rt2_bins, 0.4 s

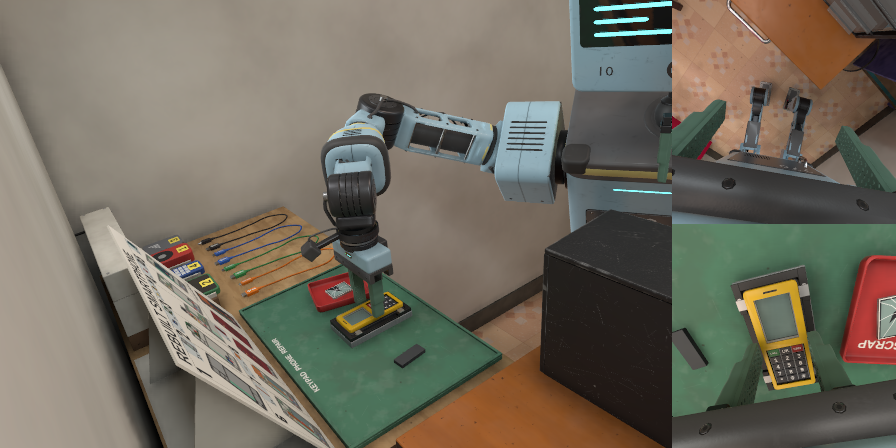R 529 -437 892, 1 1 -100, -50 -87 -1, 46. L 364 40 1093, 0 0 -100, 0 -100 0, 110. Base. Camera 1171 -60 1427, -75 -49 -45, -47 87 -15

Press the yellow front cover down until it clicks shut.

0 128 127 124 128 128 128 160 128 128 128 128 128 128 0 128 128 128
